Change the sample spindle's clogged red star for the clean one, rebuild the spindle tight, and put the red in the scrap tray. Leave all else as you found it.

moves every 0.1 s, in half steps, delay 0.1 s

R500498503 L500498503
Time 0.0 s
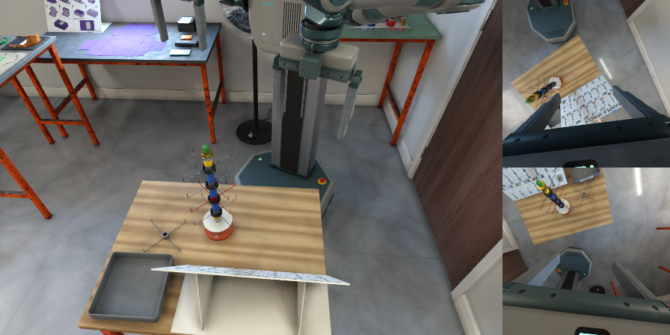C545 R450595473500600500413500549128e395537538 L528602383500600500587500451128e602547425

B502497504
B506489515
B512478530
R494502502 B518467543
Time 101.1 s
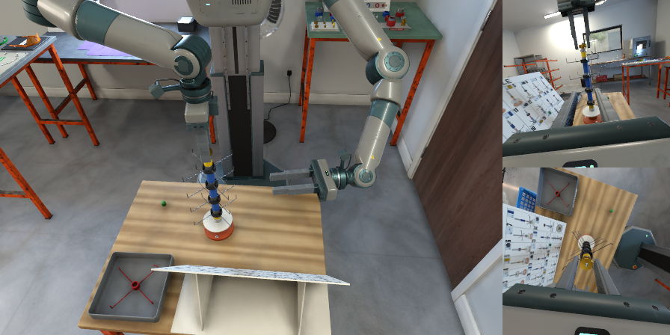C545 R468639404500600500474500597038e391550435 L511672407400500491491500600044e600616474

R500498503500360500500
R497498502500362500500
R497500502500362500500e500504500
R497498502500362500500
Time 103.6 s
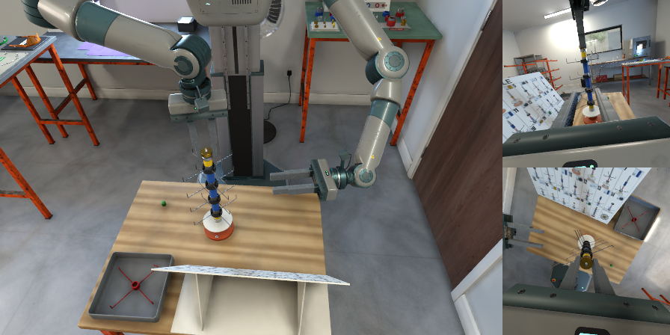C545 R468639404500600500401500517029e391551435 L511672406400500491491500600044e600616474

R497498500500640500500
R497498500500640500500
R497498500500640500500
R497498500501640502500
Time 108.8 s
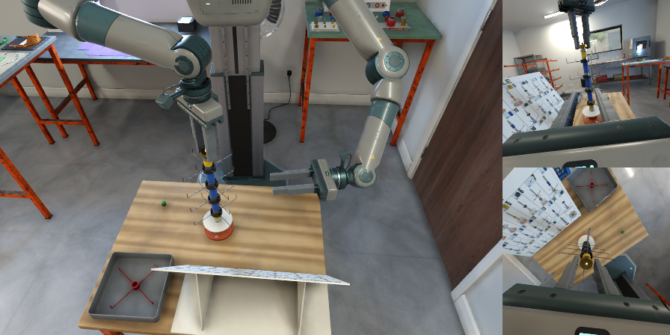C545 R468639404500600500423500563038e391551435 L511672406400500491491500600044e600616474

R498498501500360500500
R500498503500362500500
R497498502500362500500e504500499
R497498502500362500500
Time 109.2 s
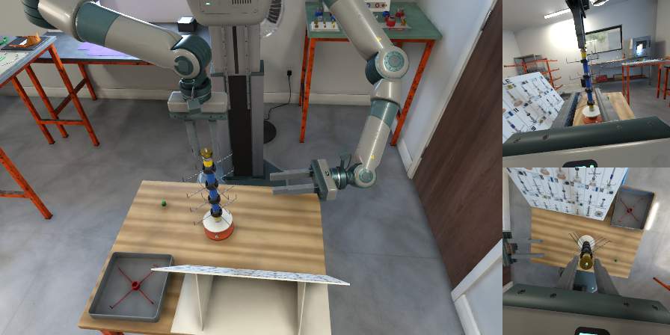C545 R468639404500600500403500475038e391551435 L511672407400500491491500600044e600616474

R497498502500360500500
R498498504500360500500
R498498501500386500500
R498498501500430500500
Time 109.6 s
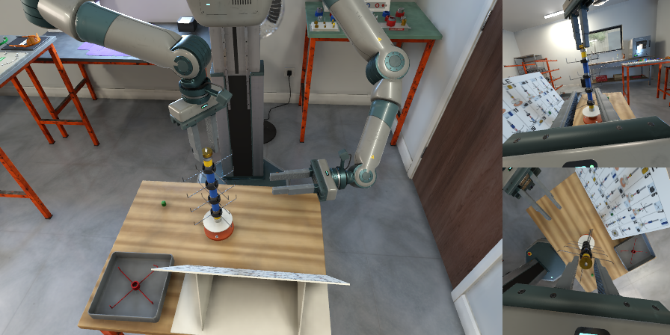C545 R468639404500600500446500416038e391551435 L511672406400500491491500600044e600616474

hold
hold
R498498504500498500462
hold
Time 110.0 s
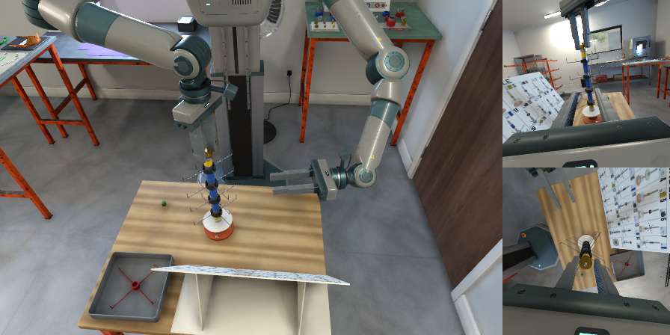C545 R468639404500600501453500412029e391551435 L511672406400500491491500600044e600616474

hold
hold
R498498501498526501500
R498498501498570501500e504496499
R498498501500608500500
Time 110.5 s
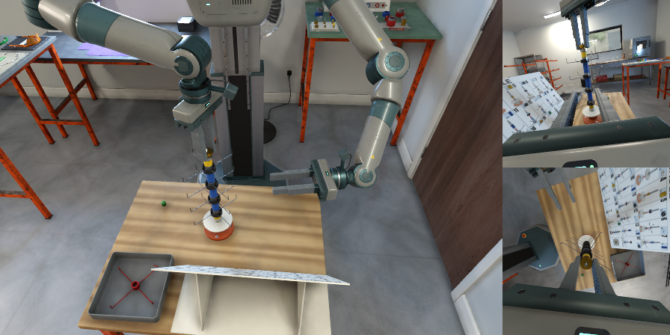C545 R468639404500600500440500420029e391551435 L511672406400500491491500600044e600616474

R498498501500630500500
R497498502498636501500
R497498502498638501500e506500498
R497498502498640501500
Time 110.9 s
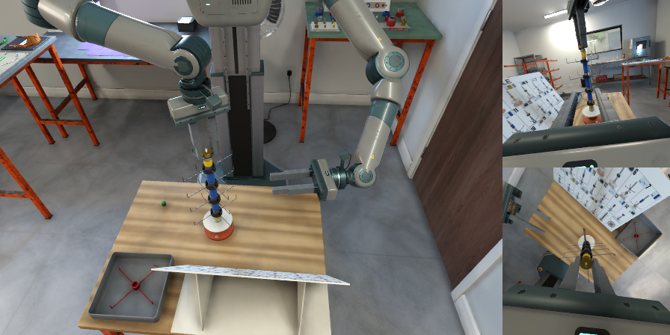C545 R468639404500600500403500476029e391551435 L511672406400500491491500600044e600616474

R497500502500640500500
R497500502500640500500e504498499
R498498501500640500500
R498498501500640500500
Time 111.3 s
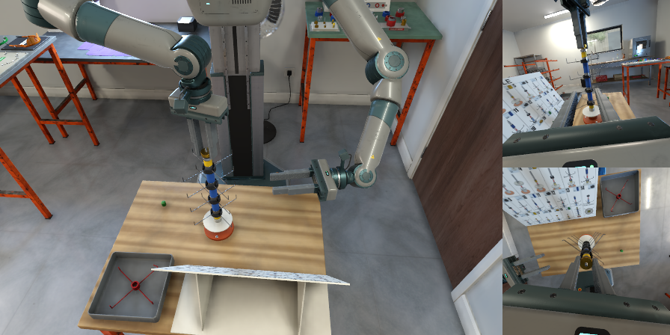C545 R468639404500600500417500555029e391550435 L511672407400500491491500600044e600616474

R498498501500640500500
R498498501500640500500
R498500501500640500500e504498499
R498500501500640500500
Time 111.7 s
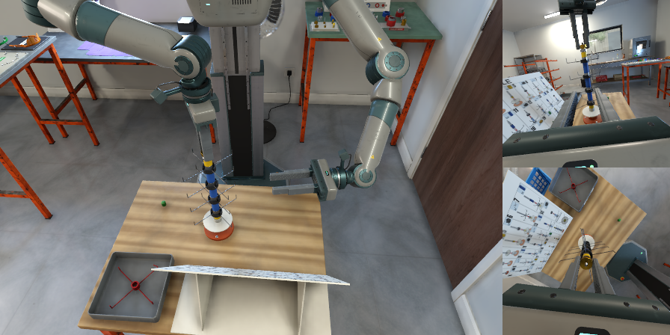C545 R468639404500600500496500600029e391550435 L511672407400500491491500600044e600616474

R498498501500640500500
R498498501500638500500
R498498501500638500500
R498500501500640500500
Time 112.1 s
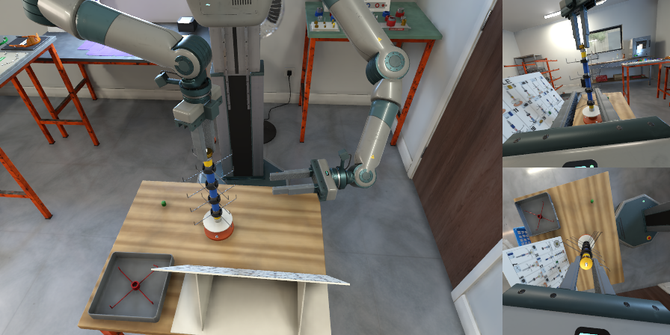C545 R468639404500600500563500577029e391550434 L511672406400500491491500600044e600616474

R498500501500640500500e504496499
R498500501500640500500
R498498501500640500500
R498498501500640500500
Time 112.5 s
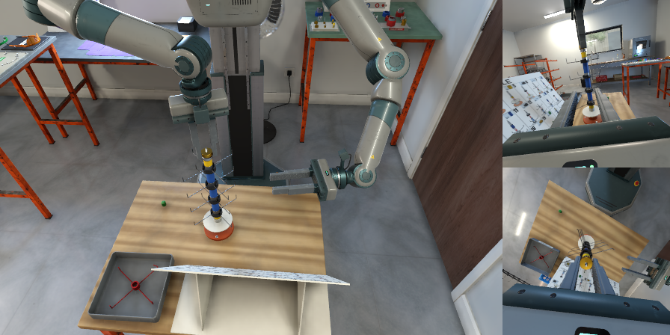C545 R468640404500600500600500495029e392549434 L511672407400500491491500600044e600616474

R498498501500640500500
R498500501500640500500
R497500500500640500500
R497500500500640500500e506498498
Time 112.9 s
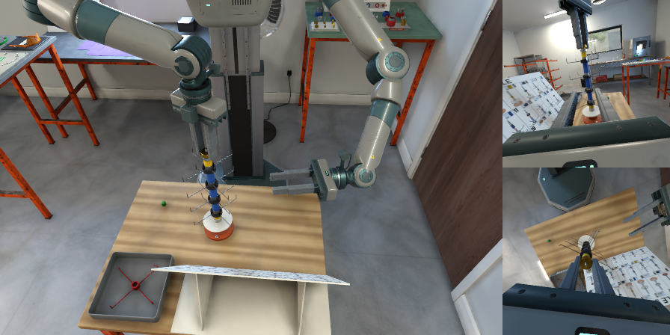C545 R468640404500600500571500429029e391549434 L511672406400500491491500600044e600616474

R497498500500640500500
R498498501500614500500
R498498501500570500500
hold
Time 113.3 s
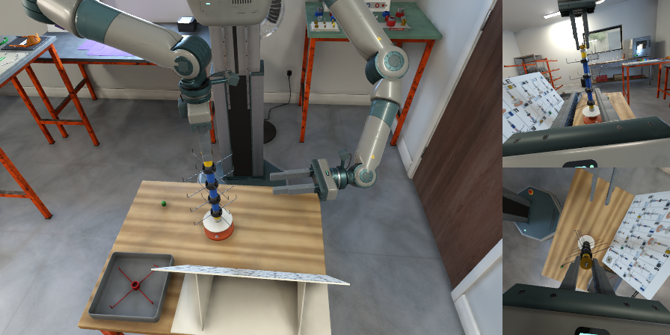C545 R468640404500600500503500400029e392548434 L511672406400500491491500600044e599615474

hold
hold
hold
R497498502500500500510
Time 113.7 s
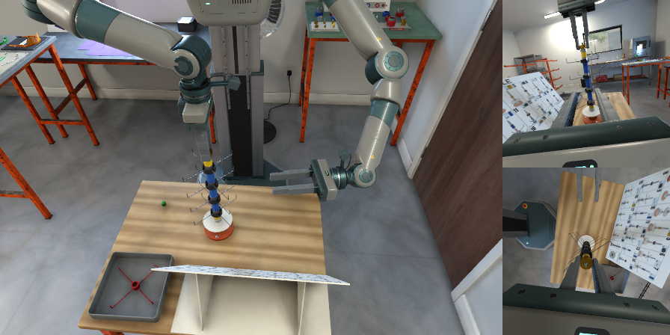C545 R468640404500600500495500400029e392548434 L511672407400500491491500600044e600615474

hold
hold
hold
R497498502500492500500
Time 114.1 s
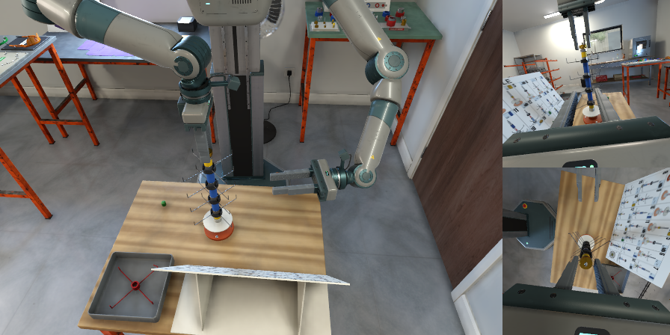C545 R468640404500600500495500400039e391548434 L511672406400500491491500600044e600615474

R498498501500454500500
R498498501500410500500
R500500503500378500500
R500500503500364500500e504502499
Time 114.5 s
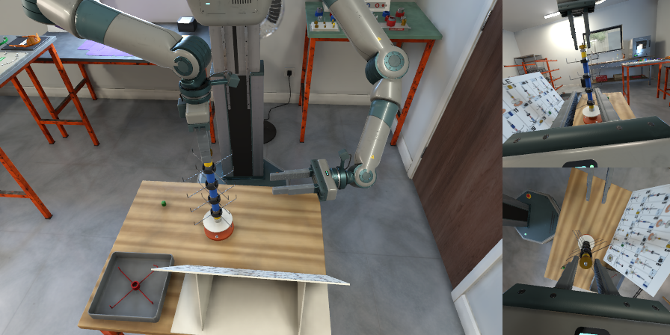C545 R468640404500600500528500404039e391549434 L511672406400500491491500600044e600615474

R498498504499362498500
R497498502499360498500
R497498502499360498500
R497498502500360500500
